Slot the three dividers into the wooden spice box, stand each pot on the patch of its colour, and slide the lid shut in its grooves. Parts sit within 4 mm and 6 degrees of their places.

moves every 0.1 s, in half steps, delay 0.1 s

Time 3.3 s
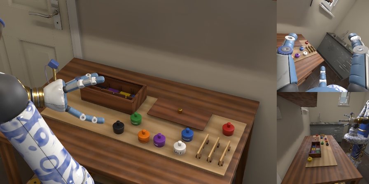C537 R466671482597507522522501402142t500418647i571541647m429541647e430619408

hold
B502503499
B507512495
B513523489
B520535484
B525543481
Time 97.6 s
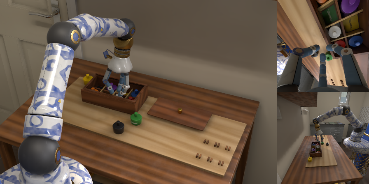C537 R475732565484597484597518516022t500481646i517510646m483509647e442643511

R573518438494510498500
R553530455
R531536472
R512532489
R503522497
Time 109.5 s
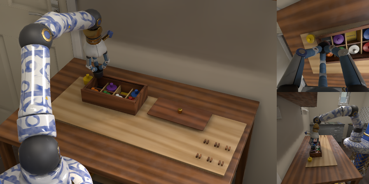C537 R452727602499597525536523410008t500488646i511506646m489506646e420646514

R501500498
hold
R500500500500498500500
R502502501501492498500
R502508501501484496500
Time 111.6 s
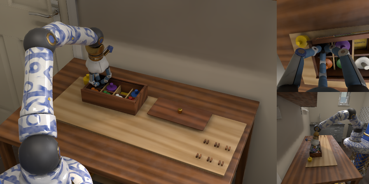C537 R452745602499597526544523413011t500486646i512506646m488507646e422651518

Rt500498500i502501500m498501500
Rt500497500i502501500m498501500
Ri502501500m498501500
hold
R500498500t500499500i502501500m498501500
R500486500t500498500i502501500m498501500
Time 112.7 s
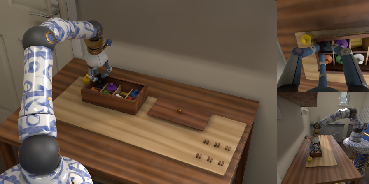C537 R451737603498597525548523415021t500481646i516509646m484509646e422649517

R467488534500466492500
R466496536502466492500
R467504534502468492500
R467510532502472494500
R473522527501484496500
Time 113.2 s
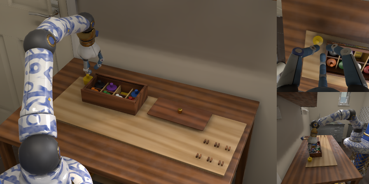C537 R443734612498597526572519433021t500481646i516509646m484509646e421654520

R482532520501494498500
R488530511
R497520503
hold
R500502500
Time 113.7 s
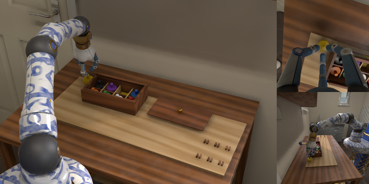C537 R438741616498597525577517439021t500481646i516509646m484509646e421661523

hold
hold
R498512499
R498524499t500501500i498499500m502499500
R498526499t500504500i496498500m504498500
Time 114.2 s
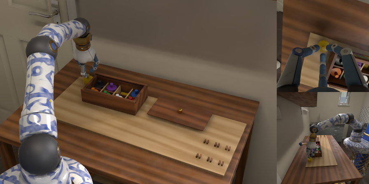C537 R438743616498597526577518439021t500481646i516509646m484509646e421661524

R500520500
R500510500t500504501i496498500m504498500
R500504500t500504501i496498500m504498500
Rt500504500i496498500m504498500
Rt500501500i500500499m502499500
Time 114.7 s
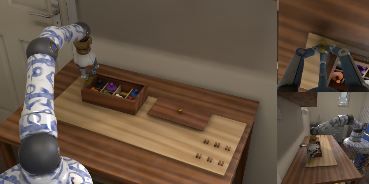C537 R438746616498597526577518439011t500486647i512507647m489507647e420663524

Rt500505497i493496496m505497497
Rt500510495i487492492m511493493
R500496500
R500482500
R501462498i489493494
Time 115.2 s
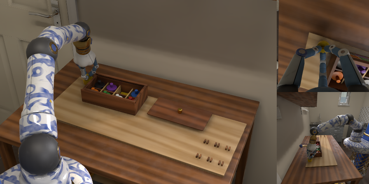C537 R438746616498597526577518439009t500487646i511506646m490506646e420663524

R502432499500506500500
R507408496498512499500
R527406481496514499500e501464482
R552422466496514501500t500510495i487493493m512493493e507460477
R575448452498514501500t500511494i486492491m514493491
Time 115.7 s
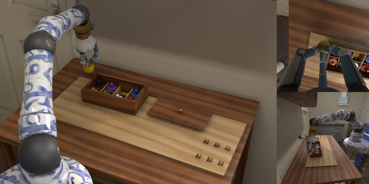C537 R442726614501597524572517433009t500488646i511506646m490506646e420656521

R588472443498516501500t500512493i484491490m515492490
R591484440496516501500t500510495i487492492m513493492
R591488440496514499500t500511494i485491491m514492491
R593494440496514499500t500512494i484490490
R588502443496512499500t500508496i489493494m510494494
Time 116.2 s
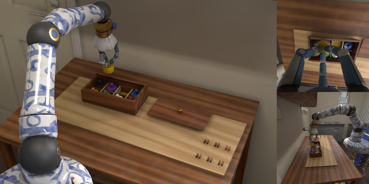C537 R465720598503597522562516423008t500488646i511506646m490506646e426644514

R565522457
R539540474
R516536488t500509496i488493493m511494494
R506524495t500508496i489493493m510494494
hold
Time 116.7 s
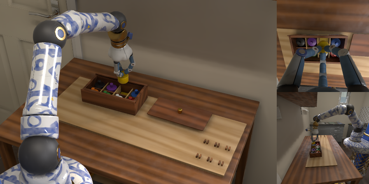C537 R478726590504598521559514421008t500488646i511506646m490506646e432642512

Ri489493494
hold
hold
R500514500504500499500
R500532500507500496500
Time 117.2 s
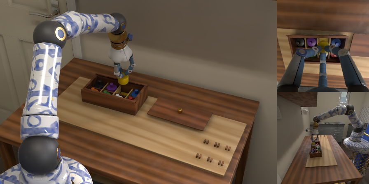C537 R478727590504598521559514421009t500487646i511506646m490506646e432643512

R500550500507500496500
R500560500t500510495i487492492m512494493
R500558500t500509496i489493494m510495494
R500548500
R501534498
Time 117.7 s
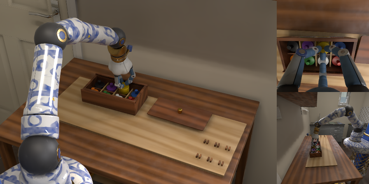C537 R478741591506597525559516421008t500488646i511506646m490506646e432645514

R500520500
Rt500508496
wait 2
Rt500504498i494497497m505497497
Rt500501500i499500500m501500500
Rt500499500i501500500m499501500
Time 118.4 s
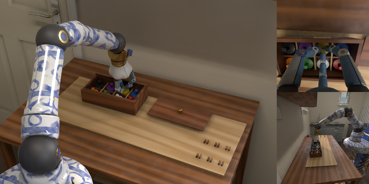C537 R478745590506597525559517421009t500487646i511506646m490506646e432647516

Rt500498500i501501500m499501500
Ri502501500m498501500
Rt500498500i502501500m497501500
Rt500497500i503502500m497502500
hold
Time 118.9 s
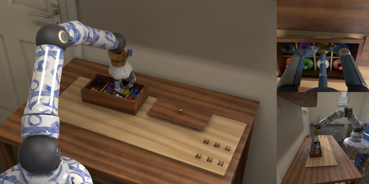C537 R478745590506597525559516421014t500485647i514508647m488507646e432647516

R500498500m498501500
R501484498t500499500
R502466499t500498500i502501500m497501501
R510450495t500497500i503502500m496502501
R522444488500496500500t500497500
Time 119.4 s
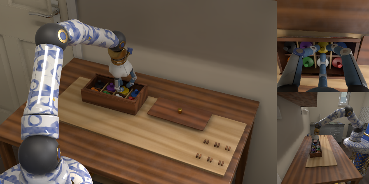C537 R478742590506597525559516421020t500481647i516509647m485509646e432646515

R551454469498492499500
R578472455499486498500
R593492449499484498500
R595504447499484498500
R593508447501484498500
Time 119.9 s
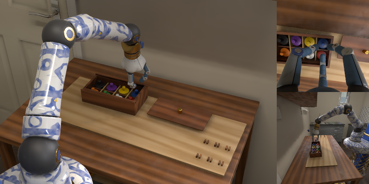C537 R494732582505597525566515427027t500479647i519511647m481511647e440640509

R593510447501484498500e555508490
R593510447499484496500
R595512447499484496500
R593516447499486498500
R586524451501490498500
